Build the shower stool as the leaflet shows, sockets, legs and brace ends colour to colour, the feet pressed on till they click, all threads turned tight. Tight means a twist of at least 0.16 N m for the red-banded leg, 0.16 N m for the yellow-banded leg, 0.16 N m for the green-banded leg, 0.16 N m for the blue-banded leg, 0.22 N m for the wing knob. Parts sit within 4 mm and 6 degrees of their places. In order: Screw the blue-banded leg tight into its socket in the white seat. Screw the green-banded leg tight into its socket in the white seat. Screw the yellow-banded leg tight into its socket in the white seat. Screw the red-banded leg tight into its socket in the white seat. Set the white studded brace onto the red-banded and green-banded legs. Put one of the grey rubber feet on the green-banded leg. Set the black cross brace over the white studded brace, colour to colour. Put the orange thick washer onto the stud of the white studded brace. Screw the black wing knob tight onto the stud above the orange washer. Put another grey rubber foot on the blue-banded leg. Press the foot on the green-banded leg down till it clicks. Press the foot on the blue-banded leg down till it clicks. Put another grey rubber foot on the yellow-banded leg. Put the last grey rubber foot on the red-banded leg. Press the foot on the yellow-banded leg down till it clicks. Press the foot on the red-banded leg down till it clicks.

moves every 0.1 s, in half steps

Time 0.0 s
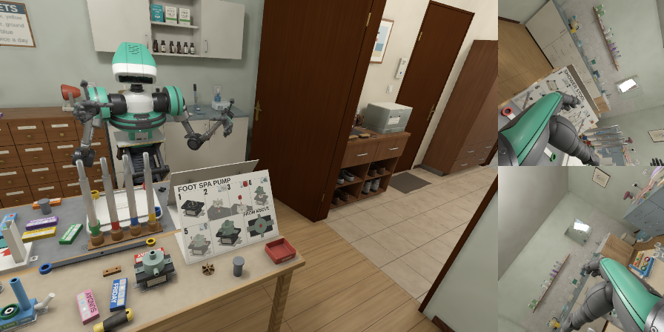C527 R364571481590483460459497409096t515488623i521606624m504606625r487607622l472604602e298656543 L466607578441494419424471558096t515512623i521394624m504394625r487393622l472396602e420665654

hold
R498494501e511500505 L500494500
R498484501e529496514 L498484501e502484511
R499470503e541484525 L499472503e501470519
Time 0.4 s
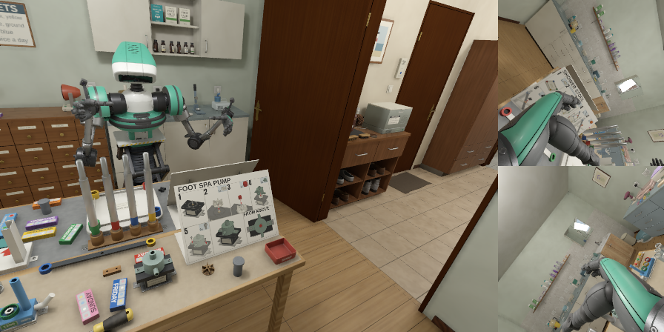C527 R363569481590483460459497409096t515488623i521606624m504606625r487607622l472604602e300656544 L466604578441494419424471558096t515512623i521394624m504394625r487393622l472396602e420664655

R498460504e543470531 L499460503499500498500e500456522
R498450504499500498500e540460531 L499452503e501448519
R498444501e543452524 L498444501e506446515
R500446500e538450520 L498446501e505448514
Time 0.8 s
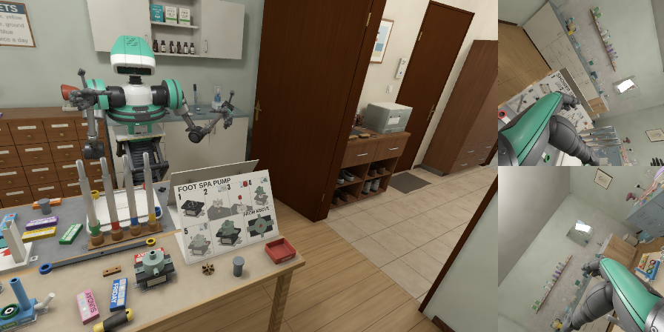C527 R363558482590482460459497409096t515488623i521606624m504606625r487607622l472604602e309648549 L466594579441494419424472558096t515512623i521394624m504394625r487393622l472396602e421654659

R502454499e528452520 L500454500e501450512
R500458500e519454521 L500458500e498452511
R500460500e513456520 L500460500e497452509
R500460500e515454519 L500458500e497452509
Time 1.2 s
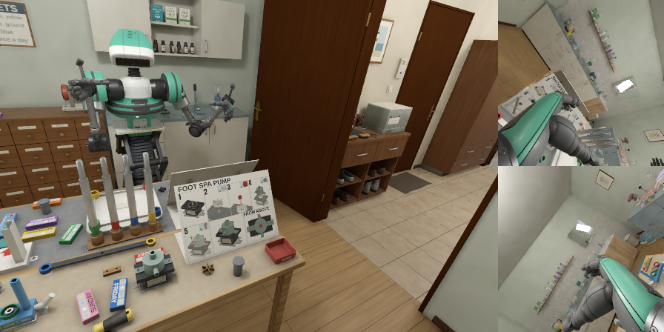C527 R363550482590482460459497409096t515488623i521606624m504606625r487607622l472604602e314638553 L466586579441494419424472558096t515512623i521394624m504394625r487393622l472396602e421643661

R499458498e517454518 L500458500e498452508
R500456500e518452517 L500456500e498452508
R502458499e516452516 L502458499e498452508
R502458499e517454518 L501458497e498452508
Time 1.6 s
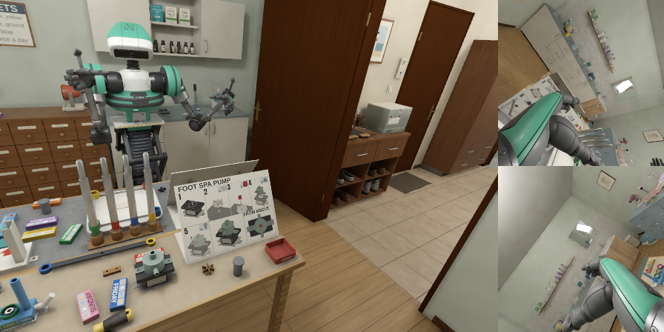C527 R363540482590483460459497409096t515488623i521606624m504606625r487607622l472604602e317629557 L466576579441494419424472558096t515512623i521394624m504394625r487393622l472396602e421634663

R499460498e514454517 L499460498e497454507
R500460500e517454518 L500460500e497454507
R500460500501500502500e518452517 L500458500e498454508
R502460499e520452518 L500460500e500452510
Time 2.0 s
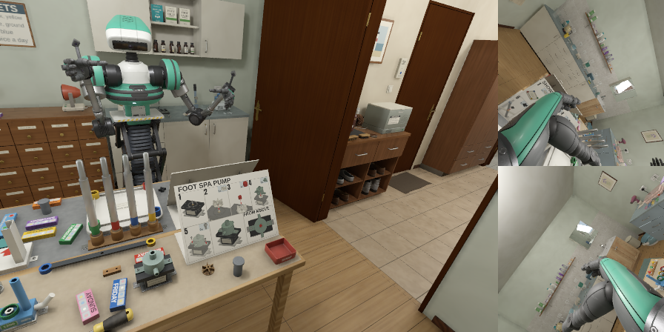C527 R363532482590483460459497409096t515488623i521606624m504606625r487607622l472604602e321619560 L466567578441494419424472558096t515512623i521394624m504394625r487393622l472396602e421624664

R502462499e519452521 L500462500501500502500e498454511
R500468500e518456527 L500468500e495456511
R500478500e518466527 L500478500e494466509
Re518482519 Le497482509
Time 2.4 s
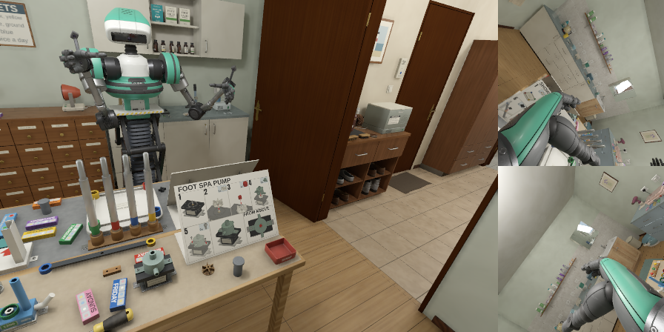C527 R364526482590483460459497409096t515488623i521606624m504606625r487607622l472604602e325610565 L466562578441494419424471558096t515512623i521394624m504394625r487393622l472396602e420615666

hold
hold
hold
hold
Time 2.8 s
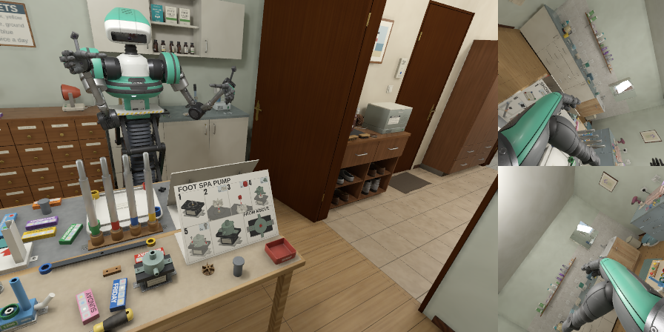C527 R364526481590483460459497409096t515488623i521606624m504606625r487607622l472604602e326610566 L466562578441494419424471558096t515512623i521394624m504394625r487393622l472396602e420615667

hold
Lr500501500
Li501500500m501500500r500518501l500505503
Li502500500r501547490l503533506
Li502500500m502500500r502561461l507560489
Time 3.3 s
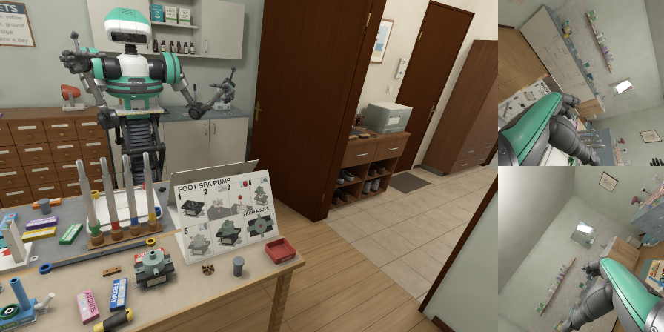C527 R364526481590483460459497409096t515488623i521606624m504606625r487607622l472604602e326610566 L466562578441494419424471558096t515512623i523395624m505394625r488431617l474420609e420615667

Lr502542450l507555459
Lr501515459l502527455
L500498500r501502482l501504474
Ll500499490
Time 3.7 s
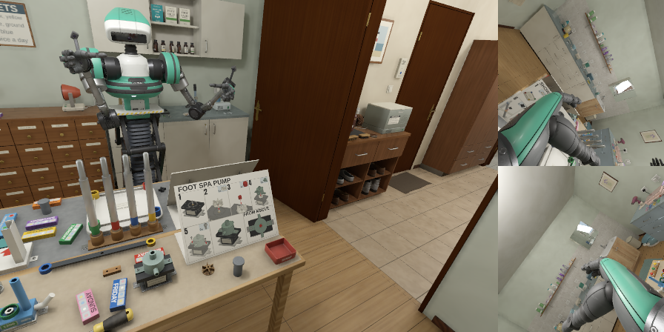C527 R364526481590483460459497409096t515488623i521606624m504606625r487607622l472604602e326610566 L466562578441494419424471558096t515512623i523394624m506394625r490460568l478462563e420615667

Lr500500498
Lr500500499l500499497 B503494498
B510482494
B518467489
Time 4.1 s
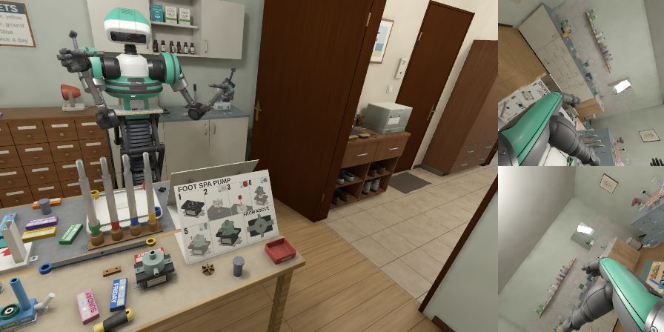C527 R362525481590483459458496409096t515488623i521606624m504606625r487607622l472604602e324609563 L465562577441493420424471559096t515512623i523394624m506394625r490460566l478461560e419615663

R489506481 B524456486
B527449484
B528447483
B526450483
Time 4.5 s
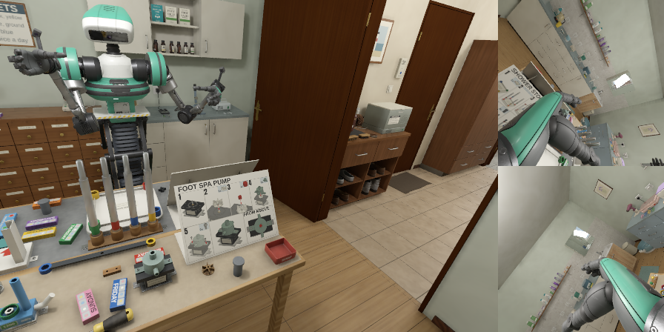C527 R341527453588483455454498411096t515488623i521606624m504606625r487607622l472604602e311609544 L449562544437494423427471562096t515512623i523394624m506394625r490460566l478461559e410615640

B522458486
B517469490
B510483494
hold
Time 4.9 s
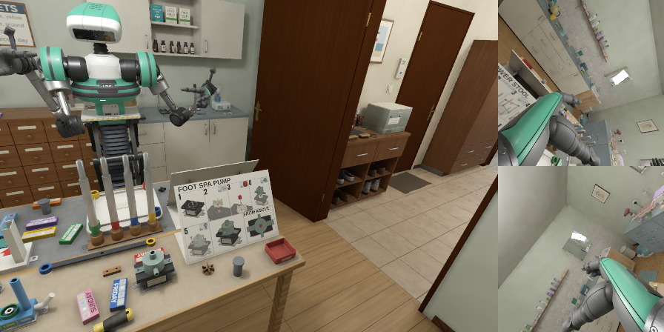C527 R330527442586483453452498412096t515488623i521606624m504606625r487607622l472604602e301609531 L440562530435494425429471564096t515512623i523394624m506394625r490460566l478461559e403615624

hold
hold
hold
hold
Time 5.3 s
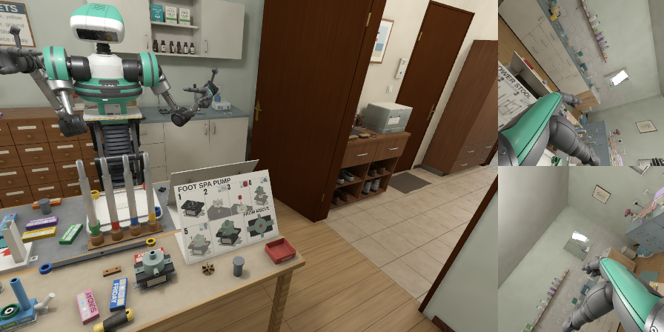C527 R332526445587483453452497413096t515488623i521606624m504606625r487607622l472604602e301609531 L442562533435493425429471564096t515512623i523394624m506394625r490460566l478461559e404615624

hold
hold
hold
hold
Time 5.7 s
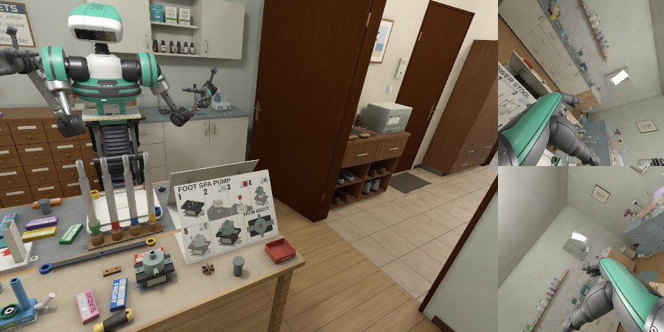C527 R331526443586483453452497413096t515488623i521606624m504606625r487607622l472604602e301609531 L441562532435494425429471564096t515512623i523394624m506394625r490460566l478461559e403615624

hold
L494502492503500491500t500497501i500506501m500503500
L488504482509498482500t500492501i500511501m500508500
L483506475513496472500t500488501i500514500m500512500
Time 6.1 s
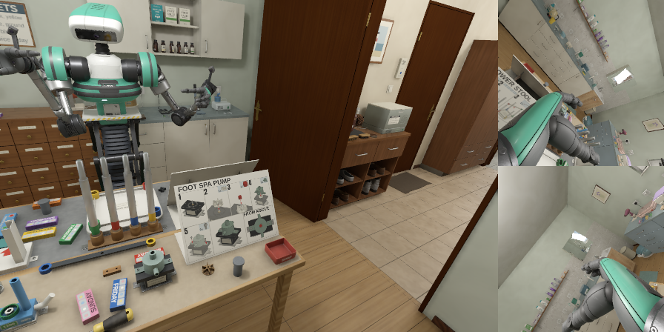C527 R331526444586483453452497413096t515488623i521606624m504606625r487607622l472604602e301609531 L441562530435500424427474563094t515509624i523401625m506398625r490460566l478461559e404614624

L480508470514496467500t500488500i501512500m500512500
L479508466514498464500t500489500i501512500m500512500
L478510464513498462500t500488500i500512500m500512500
L476512461513500462500t500487500i500505500m500512500
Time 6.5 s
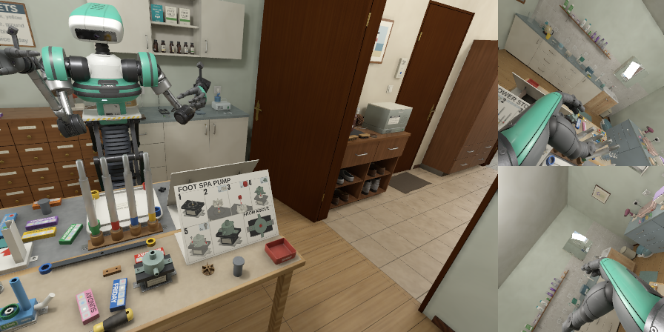C527 R331526444586483453452497413096t515488623i521606624m504606625r487607622l472604602e301609531 L436566523440526424420489559058t515491624i524420625m506416625r490460566l478461559e409611625

L473514456513502462500t500495500i500505500m500505500
L471514454513504462500t500497500m500505500
L470516452513504462500t500498500i500502500m500502500
L469518451513506462500t501484498i499507499m500508498r500500498l501500498
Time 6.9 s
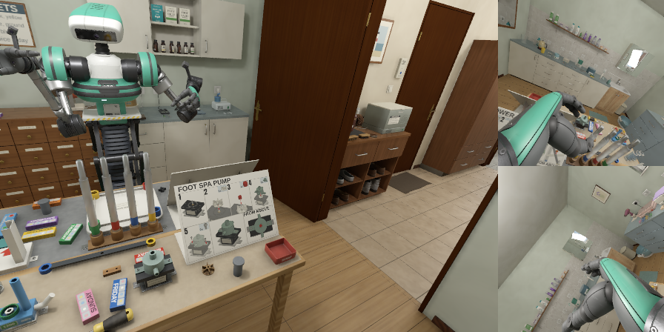C527 R331526444586483453452497413096t515488623i521606624m504606625r487607622l472604602e301609531 L430570513448548429421505561047t515485624i524423625m506422625r490460566l478461559e414607623

L467518447511506463500t500499500i500501500m500501500r500500499l501500500
L465518444511508463500t500502500i500498500r500500501
L464520443511512463500r500500501
L462522441513514465500
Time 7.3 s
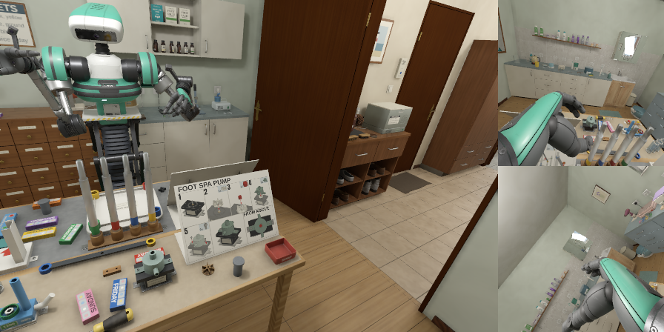C527 R331526444586483453452497413096t515488623i521606624m504606625r487607622l472604602e301609531 L425575503457564436428518567045t515483624i524423625m506423625r490460566l479461559e418603616

L463524438513514465500
L462524436514516467500
L460524438514518467500
L459524436515520468500
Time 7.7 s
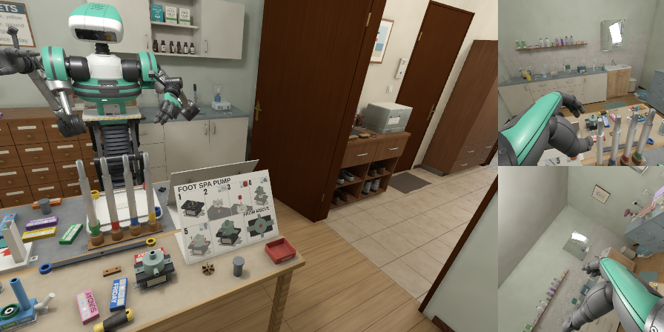C527 R331526444586483453452497413096t515488623i521606624m504606625r487607622l472604602e301609531 L417581489469581449444528578046t515484624i524422625m506423625r490460566l479461559e421599605

L458524434516520470500
L461526435517520472500
L461526435518522473500
L461526435519522475500
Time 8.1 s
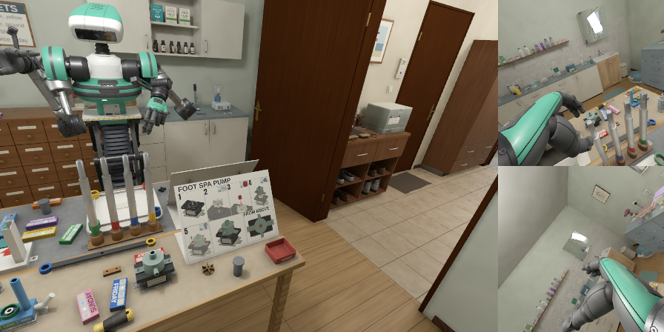C527 R331526444586483453451497413096t515488623i521606624m504606625r487607622l472604602e301609531 L409587476480591465462526589046t515484624i524422625m506423625r490460566l479461559e419593590

L460524438520522477500
L461524439522522475500
L462524441523522477500
L465522441525522480500
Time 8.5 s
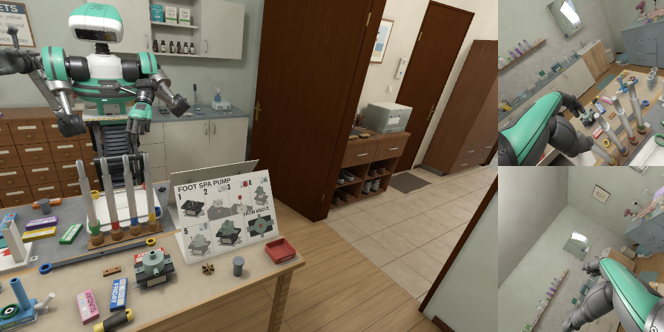C527 R331526444586483453451497413096t515488623i521606624m504606625r487607622l472604602e301609531 L402593464491598483480515597046t515484624i524422625m506423625r490460566l479461559e414585575

L468522445527520482500
L473518456523518484500
L478514467518512488500
L488506482510506493500
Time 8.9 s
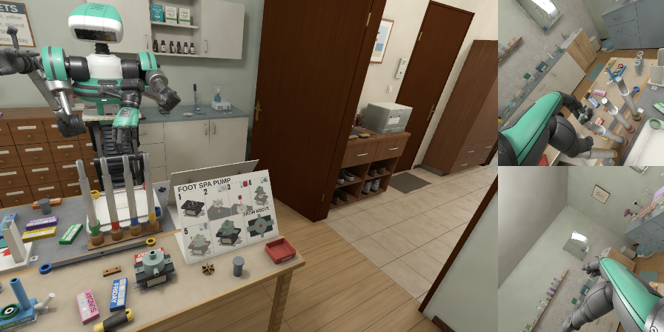C527 R331526443586483453452497413096t515488623i521606624m504606625r487607622l472604602e301609531 L398597457500600498491502600046t515484624i524422625m506423625r490460566l479461559e406575561

hold
hold
hold
L504514499
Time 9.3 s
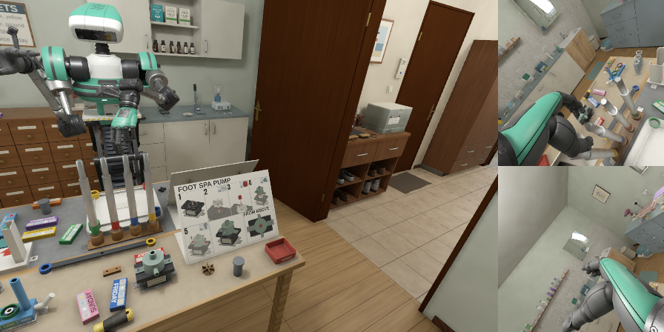C527 R331526444586483453452497413096t515488623i521606624m504606625r487607622l472604602e301609531 L397597456501600500492500600046t515484624i524422625m506423625r490460566l479461559e404574560

L506528498
L506544498
L504552499
L503560501
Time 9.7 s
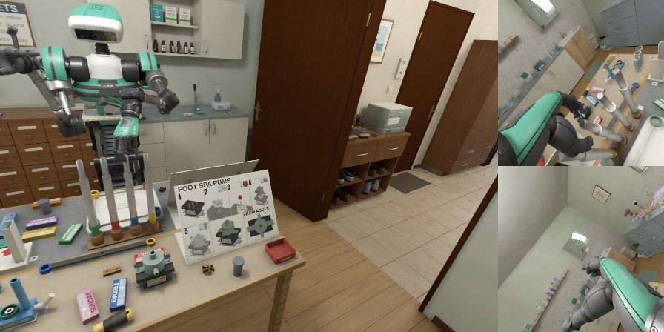C527 R331526444586483453452497413096t515488623i521606624m504606625r487607622l472604602e301609531 L398606456501600500492500600046t515484624i524422625m506423625r490460566l479461559e404578561

L500560500
L500560500
L499556498
L500550500
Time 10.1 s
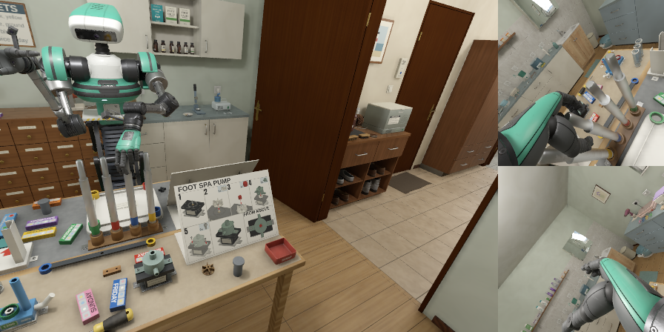C527 R331526444586483453452497413096t515488623i521606624m504606625r487607622l472604602e301609531 L399618455501600500492500600046t515484624i524422625m506423625r490460566l479461559e403582563

L498540501
L498522501
hold
hold
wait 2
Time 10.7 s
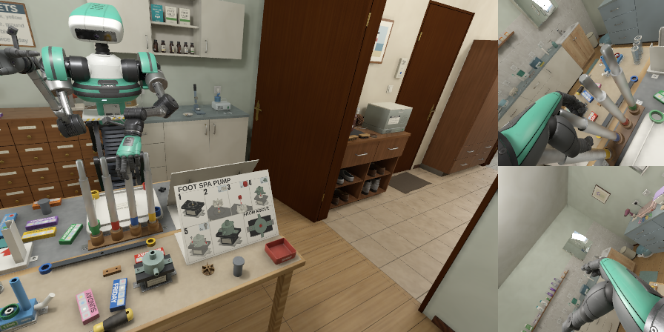C527 R331526444586483453452497413096t515488623i521606624m504606625r487607622l472604602e301609531 L398622456501600500492501600046t515484624i524422625m506423625r490460566l479461559e402585564

Ri501500500r500492501l500499501
Ri502500500m501500500r500462496l502480507
Rm502500500r502438471l505448498
Ri502500500m502500500r503449450l507439471
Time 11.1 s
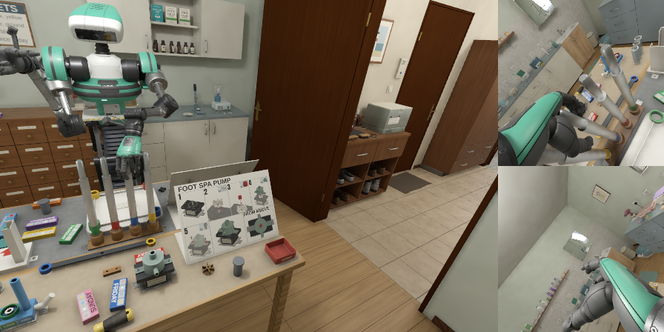C527 R331526444586483453452497413096t515488623i523605624m505606625r487563614l474577609e301609531 L398622456501600500492500600046t515484624i524422625m506423625r490460566l479461559e402585564

Rr503477453l505462452
Rl502489465
Rr500500492l500501484
hold
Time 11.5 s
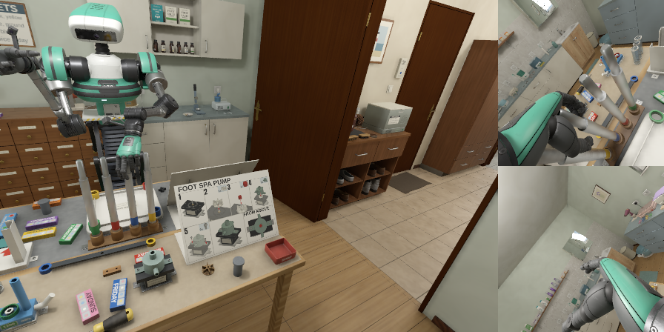C527 R331526444586483453452497413096t515488623i524605624m506606625r490540567l479539562e301609531 L398622456501600500492500600046t515484624i524422625m506423625r490460566l479461559e402585564

Rt500505501i500491501m500494500r500500499l500500497 Lt500494500i500505500m500505500
Rt500511501i500486501m500489500r500500499
Rt500511501i500487500m500488500 Li500505500m500505500
Rt500512500i500489500m500488500 Lt500496500i500504500m500505500
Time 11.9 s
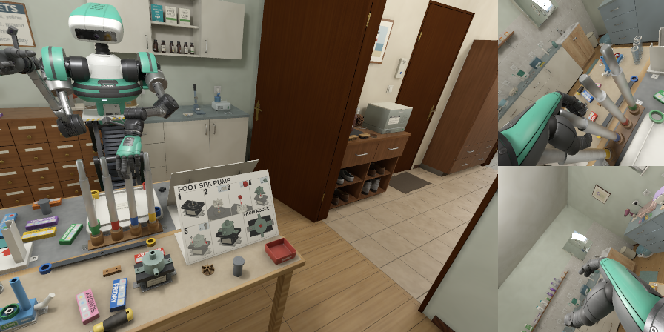C527 R331526444586483453452497413078t515499624i524590625m506594625r490540566l478539560e301609531 L398622456501600500492500600035t515478624i524428625m506428625r490460566l479461559e402585563

Rt500512500i500488500m500488500 Li500504500m500505500
Rt500512500i500489500m500488500 Lt500497500i500504500m500505500
Rt500511500i500495500m500489500 Lt499497500i500504500m500505500
Rt500504500i500497500m500495500 Lt499496500i500504500m500505500
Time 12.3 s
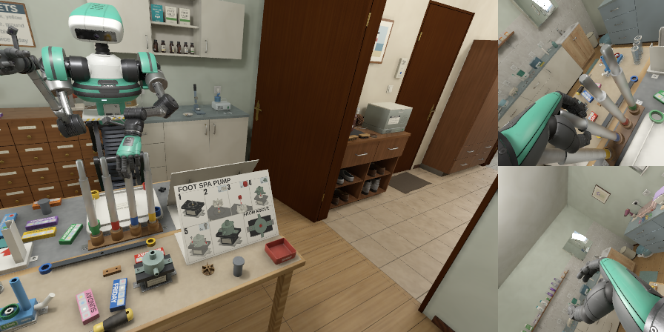C527 R331526444586483453452497413051t515513624i524579625m506579625r490540566l478539560e301609531 L398622456501600500492500600025t515474624i524433625m506435625r490460566l479461559e402585563

Rt500503500m500497500 Lt500496500i500504500m500505500
Ri500498500m500498500 Lt500501500i500504500m500501500
Rt501512498i499493499m500493498r500500498l501500498 Li500502500m500500499
Rt500501500i500499500m500499500r499500500l501500500 Lt501490498i499503499m500505498r500500499
